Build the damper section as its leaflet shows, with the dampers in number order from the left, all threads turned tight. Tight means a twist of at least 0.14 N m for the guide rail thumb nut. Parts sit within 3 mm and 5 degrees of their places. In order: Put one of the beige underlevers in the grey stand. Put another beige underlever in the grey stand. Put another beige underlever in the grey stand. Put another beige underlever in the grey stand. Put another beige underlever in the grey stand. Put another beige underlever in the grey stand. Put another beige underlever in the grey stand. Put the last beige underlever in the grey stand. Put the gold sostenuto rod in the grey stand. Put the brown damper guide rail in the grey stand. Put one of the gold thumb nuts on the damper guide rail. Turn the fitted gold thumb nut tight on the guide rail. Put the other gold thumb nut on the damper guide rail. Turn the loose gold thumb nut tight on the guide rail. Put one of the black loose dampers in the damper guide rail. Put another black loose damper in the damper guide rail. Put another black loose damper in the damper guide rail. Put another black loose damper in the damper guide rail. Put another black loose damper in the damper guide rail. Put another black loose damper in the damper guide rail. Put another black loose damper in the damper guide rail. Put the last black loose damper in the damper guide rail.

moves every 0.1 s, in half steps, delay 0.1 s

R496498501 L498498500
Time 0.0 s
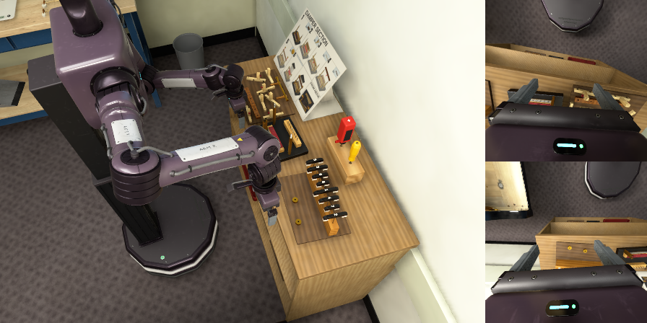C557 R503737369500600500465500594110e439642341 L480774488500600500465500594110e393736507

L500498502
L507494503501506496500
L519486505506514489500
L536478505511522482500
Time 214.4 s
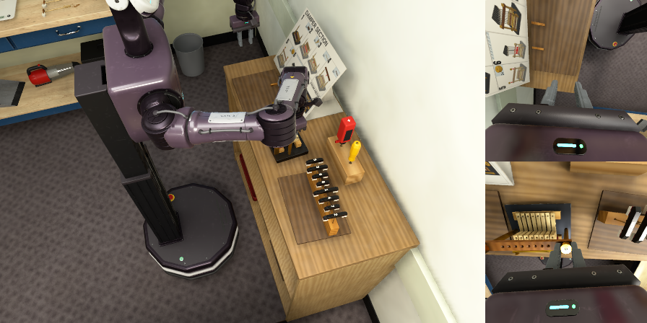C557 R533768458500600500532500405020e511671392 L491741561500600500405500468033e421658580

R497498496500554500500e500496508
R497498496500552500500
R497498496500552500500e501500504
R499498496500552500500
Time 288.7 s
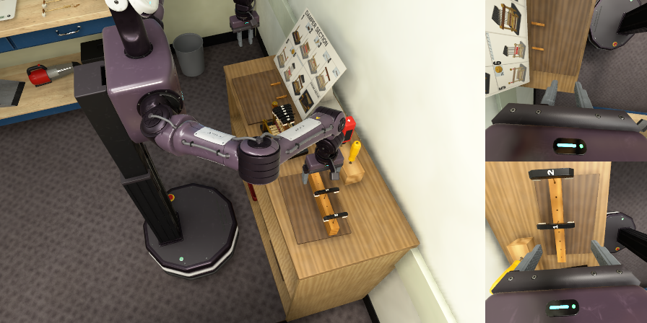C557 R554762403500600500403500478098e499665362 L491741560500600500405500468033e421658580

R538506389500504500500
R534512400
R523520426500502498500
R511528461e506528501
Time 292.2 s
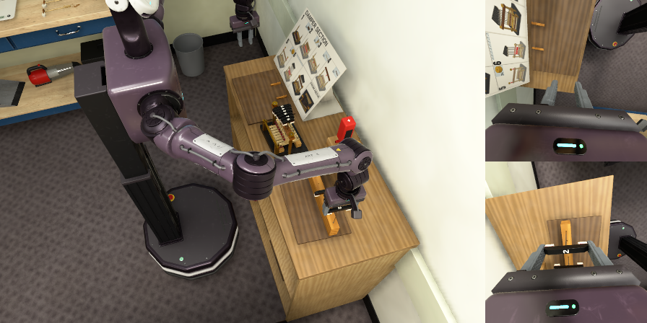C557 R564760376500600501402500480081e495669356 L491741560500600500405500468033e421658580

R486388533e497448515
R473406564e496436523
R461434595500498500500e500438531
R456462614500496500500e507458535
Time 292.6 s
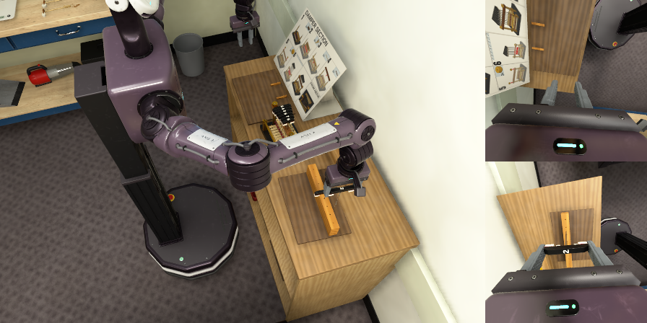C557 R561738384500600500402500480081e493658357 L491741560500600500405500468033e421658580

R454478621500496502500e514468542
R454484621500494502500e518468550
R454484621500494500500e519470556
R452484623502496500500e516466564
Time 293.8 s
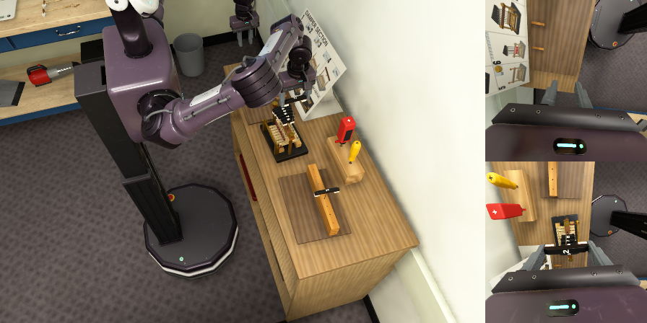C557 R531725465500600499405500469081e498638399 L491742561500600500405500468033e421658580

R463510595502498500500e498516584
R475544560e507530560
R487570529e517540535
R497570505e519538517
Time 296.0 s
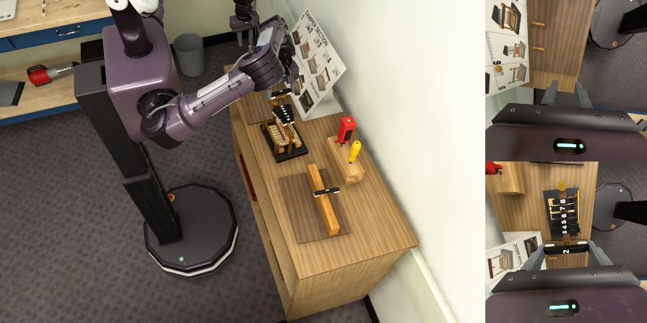C557 R523743487500600499405500468082e502649418 L491741561500600500405500468033e421658580

R499510496
R497510496
R497510496
R497510496
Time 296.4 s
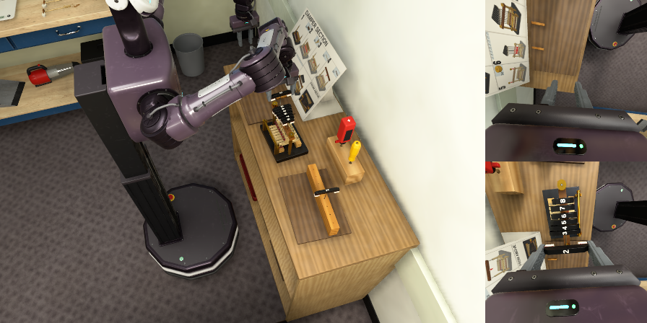C557 R523745487500600499405500468082e503650419 L491742561500600500405500468033e421658580

R498510498
R498510498
R497510496
R497510496
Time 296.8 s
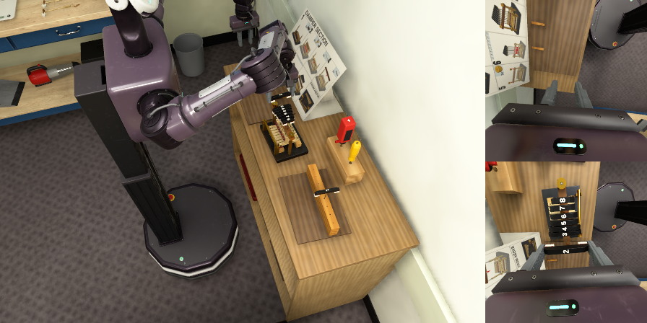C557 R523747487500600499405500468082e503651419 L491742561500600500405500468033e421658580

R497510496
R497510496
R497510496
R497510496
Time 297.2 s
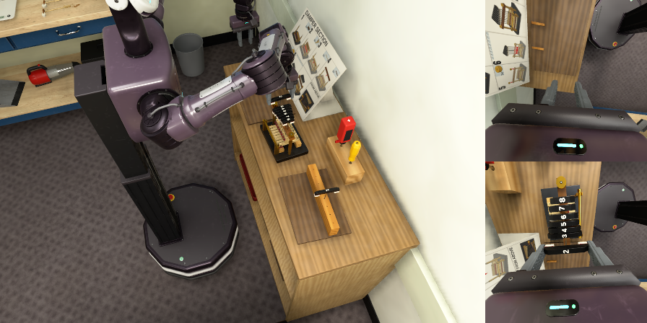C557 R523750487500600499405500468082e504653419 L491741561500600500405500468033e421658580

R497510496
R497510496
R497510496
R497510496
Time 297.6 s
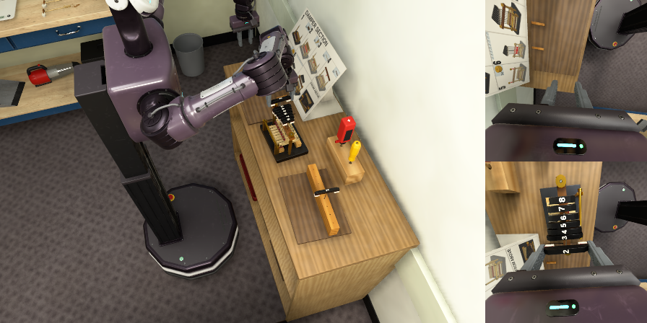C557 R523752487500600499405500468082e504654420 L491742561500600500405500468033e421658580

R497510496
R497510496
R497510496
R497510496
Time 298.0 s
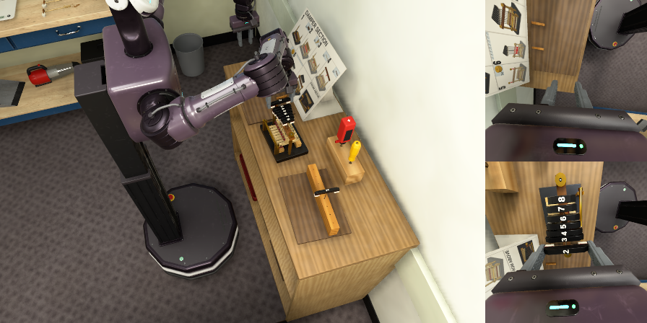C557 R523755487500600499405500468082e505655420 L491741561500600500405500468033e421658580

R497508496
R497508496
R497510496
R497510496
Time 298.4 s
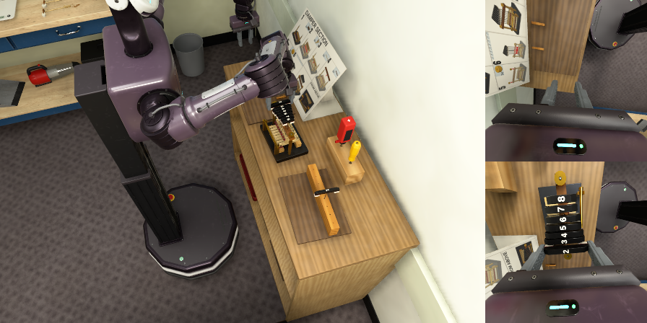C557 R523758487500600499405500468082e505657420 L491742561500600500405500468033e421658580

R497510496
R497508496
R497506496
hold
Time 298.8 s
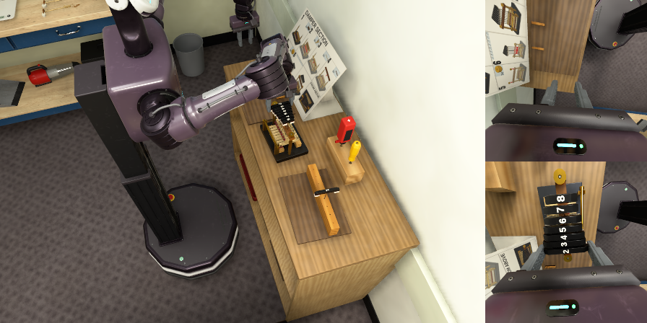C557 R523760487501600499405500468082e505658421 L491742561500600500405500468033e421658580

hold
R497498496
hold
hold
hold
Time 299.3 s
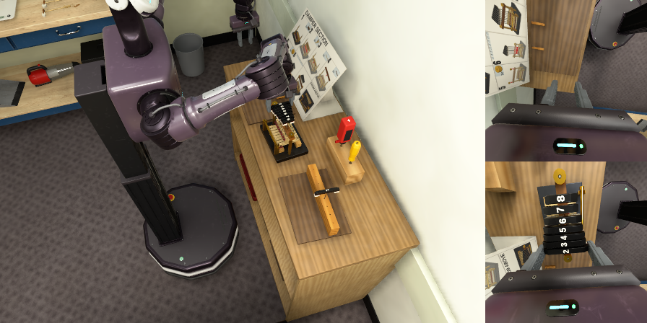C557 R523760487500600499405500468082e505658421 L491742561500600500405500468033e421658580

R497498496500500500512
hold
hold
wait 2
R500498498
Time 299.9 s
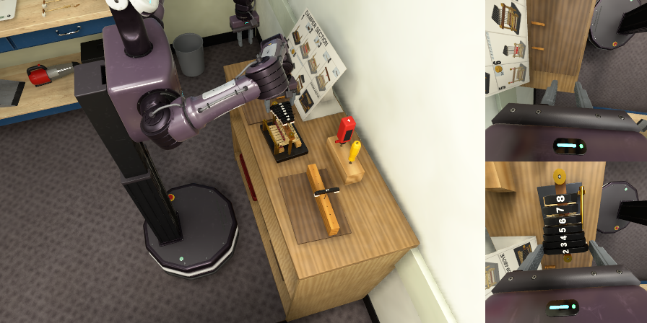C557 R523760487500600499405500468094e505658421 L491741561500600500405500468033e421658580

R500496498
R499484494
R505472481500500500510
R517470450
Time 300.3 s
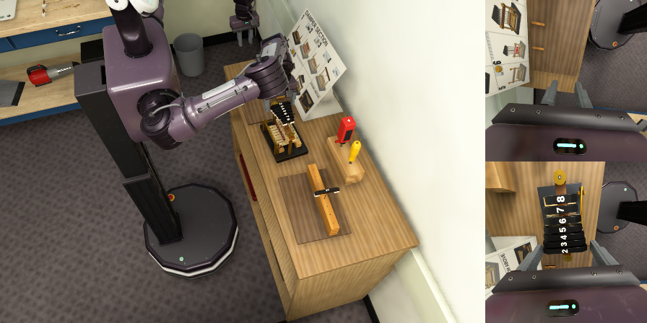C557 R524757486500600499405500468094e505656419 L491742561500600500405500468033e421658580

R528478421500502500500
R540492397500504500500
R545506384500506500500e502492416
R546510379500506502500e499496417
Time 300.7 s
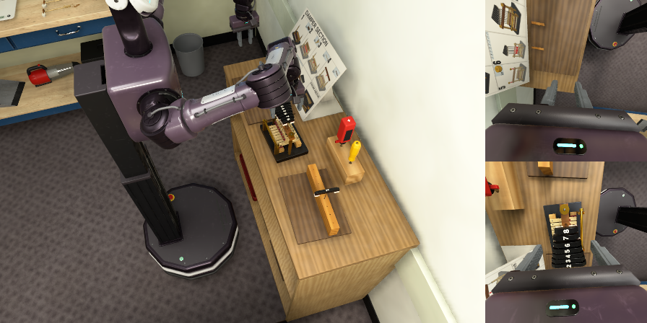C557 R530754471501600499405500469103e507654406 L491741561500600500405500468033e421658580

R545510382500506502500e498512415
R545510382500506500500e496524415
R546510379500506498500e491526418
R546510379500506500500e488528425
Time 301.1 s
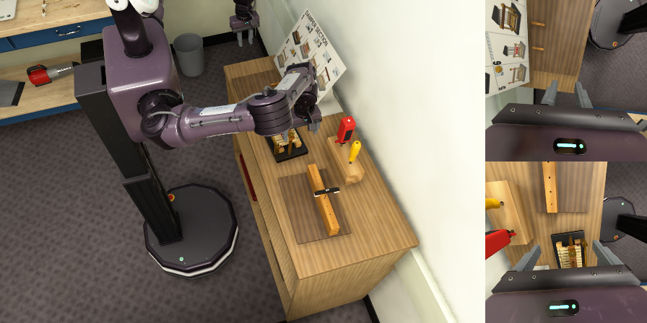C557 R542757442500600500403500474104e505657381 L491742561500600500405500468033e421658580

R546510379500506500500
R547510381500506500500e483524444
R544512388500506498500e485526454
R538522397e492526471
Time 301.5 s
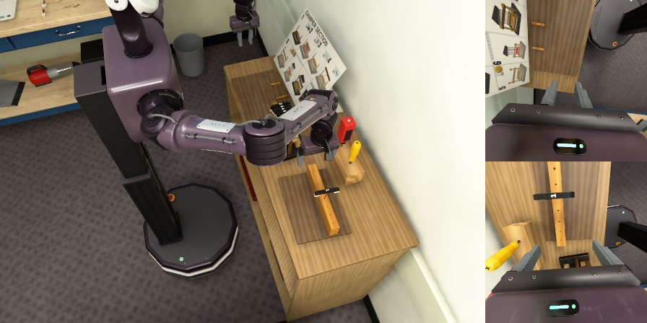C557 R553759415500600501402500479104e501663367 L491742560500600500405500468033e421658580

R531530419500502500500e499532482
R519536450500502500500e505538493
R506534478
R501522494
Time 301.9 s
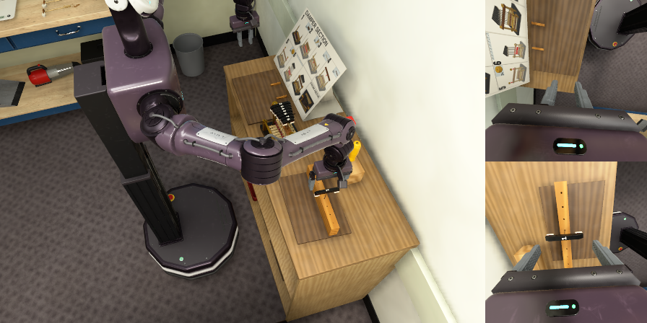C557 R559766401499600501402500480104e500668363 L491741560500600500405500468033e421658580

R498512500
hold
hold
hold
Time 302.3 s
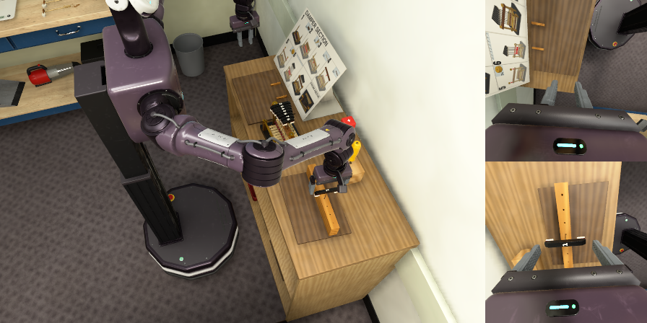C557 R559769400500600500402500480104e501670363 L491741560500600500405500468033e421658580

hold
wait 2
R496498503
hold
hold
